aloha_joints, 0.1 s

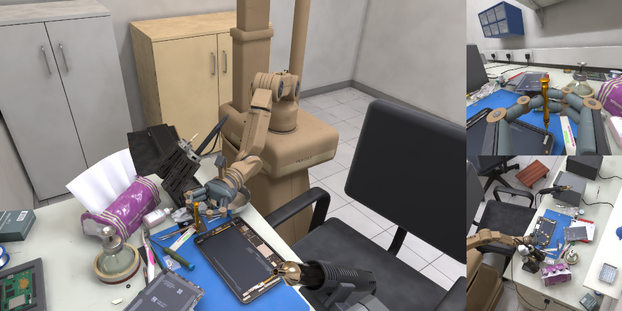R joints 50 62 82 30 -65 101, 404 -477 844, 49 -87 1, -87 -49 0, 2, tips 0 -7 107, 10 9 110, -10 9 110. Torso joints 274. Camera 892 -659 1337, -73 40 -55, 49 87 0
[0.876, 1.088, 1.430, 0.530, -1.139, 1.754, 0.02, 0.000, -0.007, 0.107, 0.010, 0.009, 0.110, -0.010, 0.009, 0.110, 0.274]

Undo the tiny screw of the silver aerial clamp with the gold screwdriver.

[0.962, 1.086, 1.445, 0.257, -1.142, 1.915, 0.00, 0.000, 0.008, 0.089, 0.010, -0.002, 0.105, -0.010, -0.004, 0.104, 0.274]
